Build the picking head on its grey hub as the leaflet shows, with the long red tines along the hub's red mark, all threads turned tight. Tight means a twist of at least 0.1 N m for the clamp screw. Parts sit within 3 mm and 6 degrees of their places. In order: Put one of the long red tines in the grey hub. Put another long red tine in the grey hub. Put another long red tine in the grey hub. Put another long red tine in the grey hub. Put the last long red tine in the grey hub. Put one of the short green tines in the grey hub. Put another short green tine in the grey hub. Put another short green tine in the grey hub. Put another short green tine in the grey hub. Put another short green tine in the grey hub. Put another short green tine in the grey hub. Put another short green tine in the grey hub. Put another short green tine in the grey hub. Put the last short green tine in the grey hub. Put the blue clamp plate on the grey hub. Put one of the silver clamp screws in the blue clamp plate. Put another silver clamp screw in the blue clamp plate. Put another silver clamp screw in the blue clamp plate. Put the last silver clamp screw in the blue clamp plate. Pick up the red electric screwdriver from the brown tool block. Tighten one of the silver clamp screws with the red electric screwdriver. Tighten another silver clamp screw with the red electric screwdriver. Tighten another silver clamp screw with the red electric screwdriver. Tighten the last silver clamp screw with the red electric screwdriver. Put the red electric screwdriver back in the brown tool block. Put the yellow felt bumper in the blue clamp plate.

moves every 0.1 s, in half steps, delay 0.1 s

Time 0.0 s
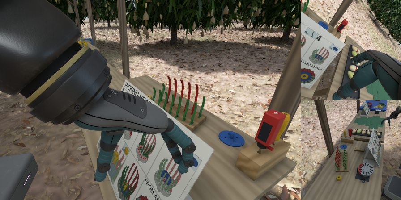C528 R499542285500600500598500521081t513490603i518589604m503590605e399494296

hold
R502500508t500506501i500494501m500494500
R505500521t500511501i500489501m500488500
R513500550t500511501i500487501m500488500
R522500581t500512500i500489500m500488500
R530500610495498495500t500511500i500489500m500488500
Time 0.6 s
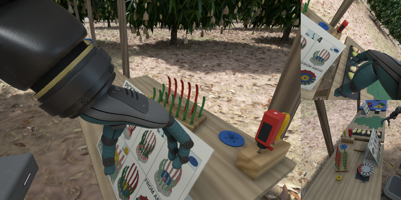C528 R500542290500600500598500521064t513501605i518577606m503578605e399494297

R531498630486496487500t500512500i500490500m500488500
R527498642480492478500t500512500i500489500m500488500
R524498645474490471500t500511500i500493500m500493500
R522500645471488468500t500503500i500494500m500495500
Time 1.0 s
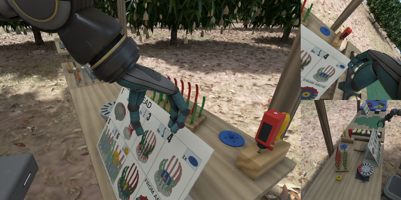C528 R506542312508599492597494524036t513514605i518564606m503563605e399494300

R521500647469488467500t500503500i500496500m500496500
R519502648469488467500m500499500
R518502646469488467500t500507499i500495499m500498499
R519502640474490471500t500501500i500499500m500499500
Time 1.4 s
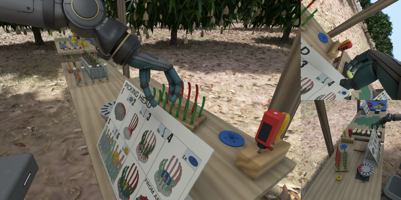C528 R510542337528593475593481533028t513518605i518559606m503560605e402496309

R520500629482492478500t500501500i500501500e520532588
R518498605t500499500i500502500
R515498575497498495500
R510498541
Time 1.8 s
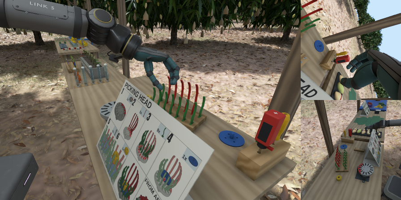C528 R513542358540586467588474539025t513520604i518558605m504559605e405501322

R506500517
hold
hold
hold
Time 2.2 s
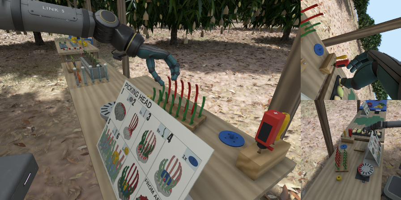C528 R514542362540585467588474539026t513520604i518559605m504559605e406502324

hold
hold
R501498496
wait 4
Rt500498501i500502501m500499499
Rt500492502i499510502m500491493
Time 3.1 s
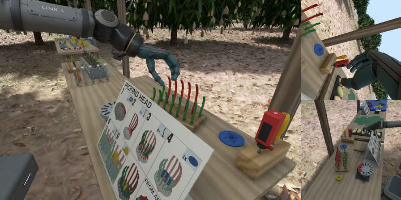C528 R514542362540586467588474539026t513520605i518559605m504558605e406502324

Rt500483501i497517501m501480479
Rt500475499i496525498m501481468
Rm502490469
Rt501487498i498510498m501498480
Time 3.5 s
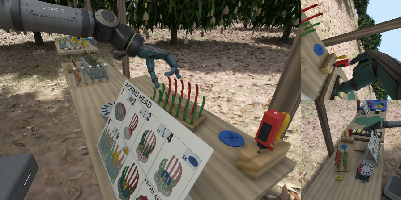C528 R514542362540586467588474539051t512497605i514584605m505537573e406502324

Rt501493498i499505498m500499492
Rt500496499i499503499m500499495
Rt500497499
hold
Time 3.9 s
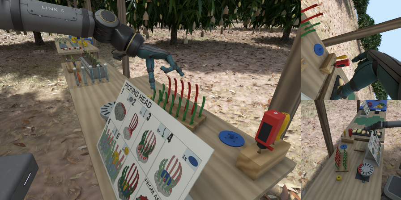C528 R514542362540586467588474539060t513490603i513589604m505537563e406502324

R501498498
R501488498e500488500
R501470498e500472500
R501452498e500456500
R501438498e501448498
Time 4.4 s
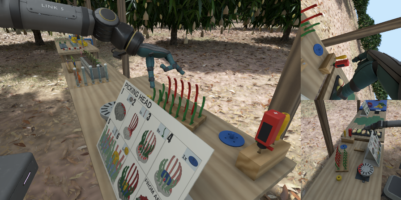C528 R514539362540585467588474539061t513489603i513589604m505537562e406498324

R501438498e501446498
R501442498e500446498
R501446498e500448500
R500448498e500448500
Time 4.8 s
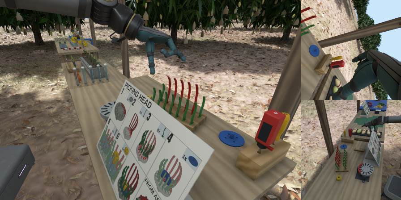C528 R514529362540586467588474539061t513489603i513589604m505537562e406489323

R500452498e500450500
R501466498e499452502
R502482500
hold
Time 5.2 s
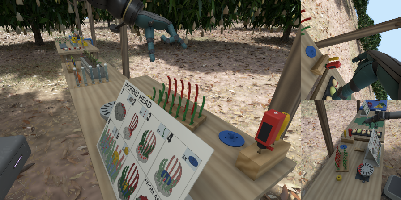C528 R514521361540586467588474539061t513489603i513589604m505537562e406481324

hold
hold
hold
hold
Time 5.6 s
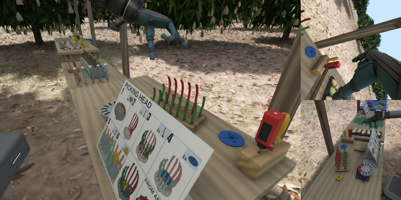C528 R514521362540586467588474539061t513489603i513589604m505537562e406481324

B500500503
B500501514
B500502531
B499503549
B499504562
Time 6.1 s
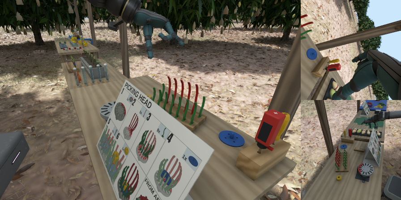C528 R510521370542586469586474544061t513489603i513589604m505537562e404481327

B499505568
B499505568
R501500498 B499504561
B499503548
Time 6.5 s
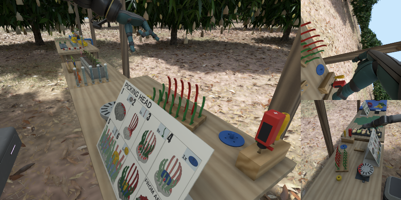C528 R493521396547585477576474559061t513489603i513589604m505537562e396481334

B500502530
B500503512
B500510502
B500518499
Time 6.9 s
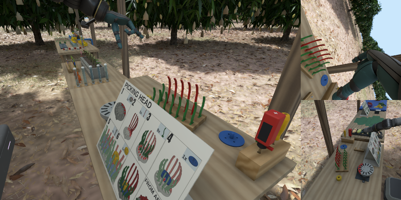C528 R484521405548586481572474564061t513489603i513589604m505537562e393481336

B500520499
B501512499
B508503500
B521500500
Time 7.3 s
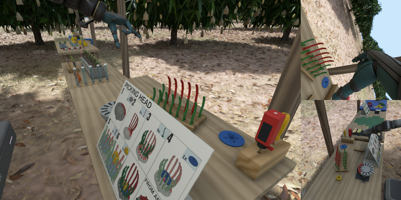C528 R481521411548585480572474564061t513489603i513589604m505537562e391481341

B535501500
B547502500
B556502500
B563503500
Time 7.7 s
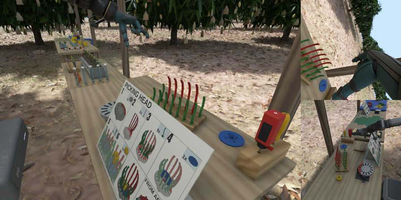C528 R494521418548585481572474564061t513489603i513589604m505537562e406481350

B568503500
B569504501
B567503500
B562503500
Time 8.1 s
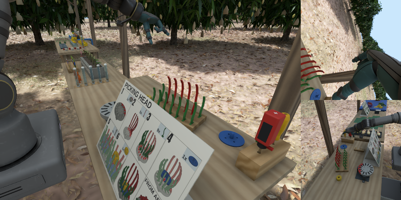C528 R517521432548586481572474564061t513489603i513589604m505537562e428481365

B555502500
B544502500
B532502500
B519501500
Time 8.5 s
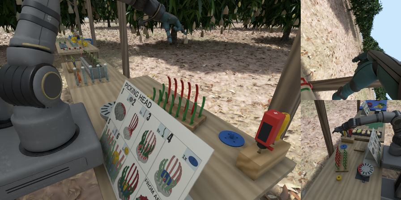C528 R535521444548586480572474564061t513489603i513589604m505537562e444481375

hold
hold
hold
hold
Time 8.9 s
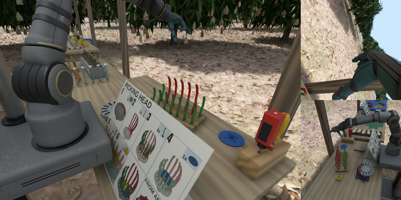C528 R537521445548586481572474564061t513489603i513589604m505537562e446481376

hold
hold
hold
R497514503t500507502i500498501
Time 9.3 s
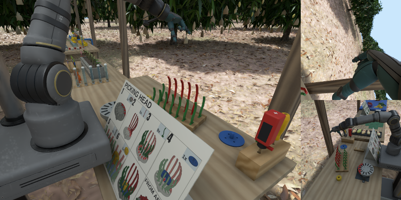C528 R537521445548586481572474564061t513489603i513589604m505537562e446481376

R490534509t500512501i500493501
R473568517497498495500t500515501i500489501
R459596525495498489500t500511500i500488501
R446620532494496483500t500510499i500491499
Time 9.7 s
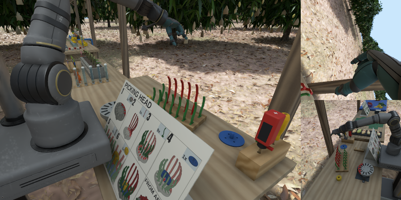C528 R533530448550584480571473565040t513504605i513577606m505537562e443482379

R441634537491494480500t500512500i500491500
R444638539491494480500t500514500i500490500
R452634539491494482500i500489500
R468620535t500502500i500490500
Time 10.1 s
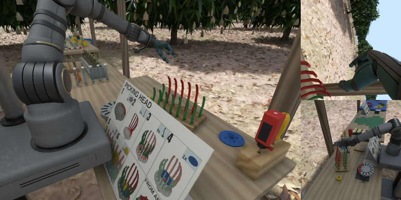C528 R524553454561576477565469569021t513518605i513565606m505537562e431493392

R483602531499498494500t500502500
R500576523i500497499
R508554516t500507499i501493499m500500498
R510530508t499500500i500498500m500499500
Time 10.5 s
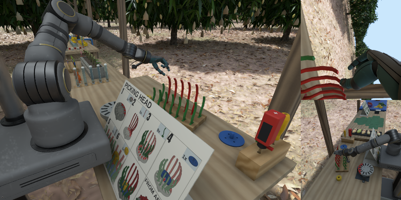C528 R522569459563574477564467570015t513520605i513558605m505537562e428504400

Rt500503499i500495499m500500499
Rt500498500i499502500m500500501
Rt500499500
hold
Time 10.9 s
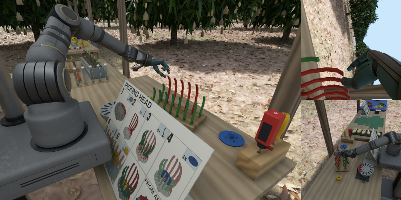C528 R522570460563574477564467570013t513521604i513557605m505536562e429506401

R502502500t500502500i500498500
R507514502500502500500t500504500i500496500
R510528508500504498500t500504500i500496500
R515532509t500504500i500496500
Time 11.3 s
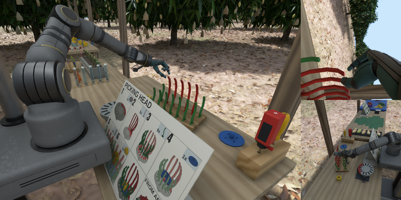C528 R523572460563574477564467569009t513523604i513555605m505536562e429507402

R513530509t500503500i500496500
R514526507502502500500t500503500i501496500
R512524505t500503500i501496500
R512522505t500503500i501496500
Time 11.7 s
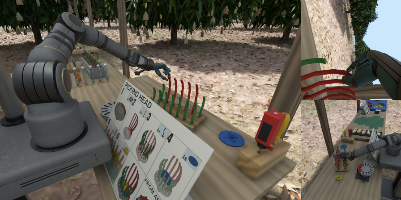C528 R525577462563574476565467568004t513527604i514550605m505536562e431512404

R509518504t500504500i500496500
R507510502i500496500
Rt500504500
Rt500501500i500497499
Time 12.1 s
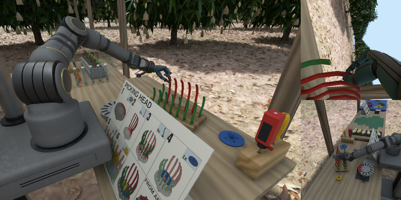C528 R526580463563574476565466568000t513530604i513548606m505536562e432514405

R502498500t500505498i501493497m500500498
R502486500t501506498i502492497m500500497
R501470498t501508497i501492497
R499450496t501508498i501493498m500500497
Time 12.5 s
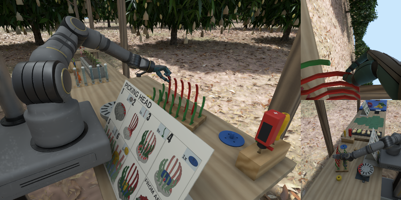C528 R526578463563574476565467568000t513530604i514546605m505537560e433513405

R497434495
R487412491500504500500m500500497
R480392485500514500500
R465376476498532500500
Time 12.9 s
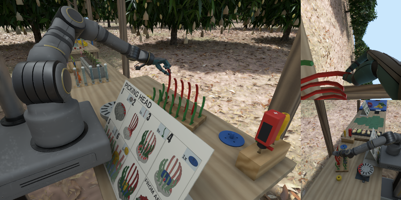C528 R524564462563574475567466567000t513530604i514546605m505537557e432504400

R454374464499550502500m500500498
R439394454497562503500
R428420442499566504500
R415460426497570503500m500501498
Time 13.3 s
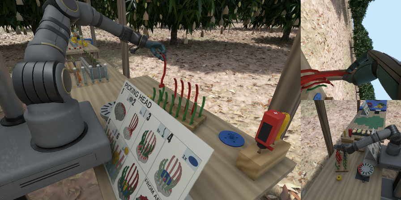C528 R515545454551574456585468543000t513530604i514546605m505537555e432497395

R407494416499572504500
R402524405499576502500
R403540403499578502500
R407544400499578502500
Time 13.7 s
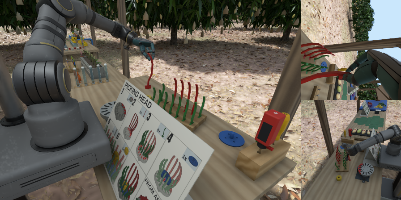C528 R497547438526575440595469504000t513530604i514546605m505538553e427497395

R413542400499574502500
R420532405499560502500
R431528412499544502500
R447526427499528502500
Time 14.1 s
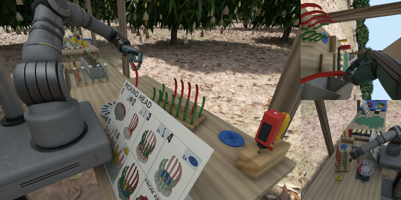C528 R482553422502575434591471469000t513530604i514546605m505538553e425495393

R462530446
R479534466500508500500
R490532484
R499522494
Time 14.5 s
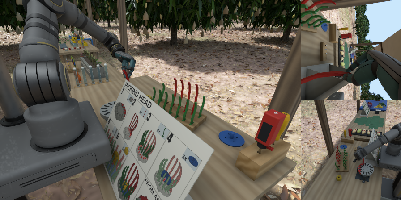C528 R477558415497575434588471463000t513530604i514546605m505538553e423494391

hold
hold
hold
R506506499500498500500
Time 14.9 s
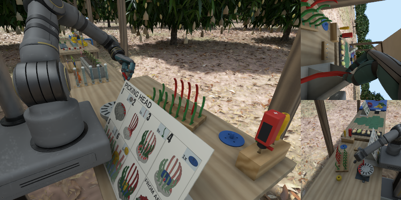C528 R477560415497575434588471463000t513530604i514546605m505538553e422494391

R510510498500496500500
R510512498
R506510499
R502510500
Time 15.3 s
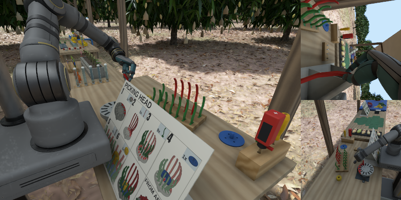C528 R478561415498575434589471464000t513530604i514546605m505538553e422495392

R502510500
R500512500
R500516500500500498500
R498518500
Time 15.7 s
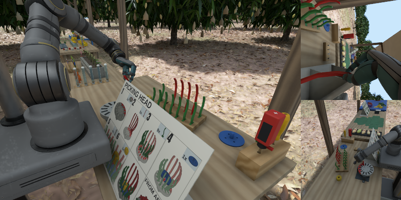C528 R477564415498575434589471464000t513530604i514546605m505538553e422496393

R500518500
R500512500
hold
R502500500500500500500
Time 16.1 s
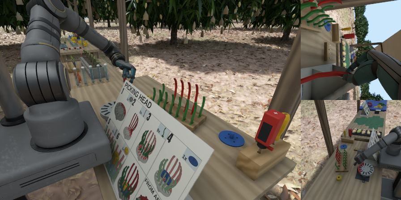C528 R477566415499575434588470464000t513531604i514547605m505538553e422497394

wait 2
R502498500t501504499i501496499
R500498500t500501500i500499500
R500496500t500499500i500501500
R498494500t500498500i500501500
